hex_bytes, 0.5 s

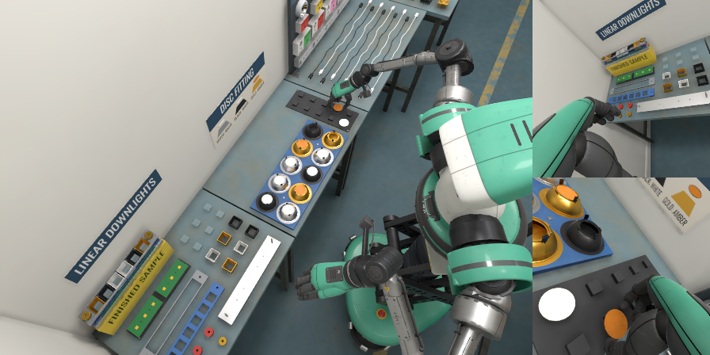R 233 1293 1088, -1 100 0, -100 -1 2, 29, tips 15 17 124, 15 77 125, 7 44 75, -10 40 66, -22 39 60. L 80 932 229, 0 100 0, 100 0 -2, 96, tips 15 12 123, 21 -106 124, 4 -106 125, -13 -107 122, -28 -104 102. Base. Camera 1318, -6 87 49, 100 7 0

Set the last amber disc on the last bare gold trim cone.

8038058307F27F880FBA37FD81E7FB8017D5801800800800800800800800800800800800800800800800000800800800800800800800800800800800800800800800800800800
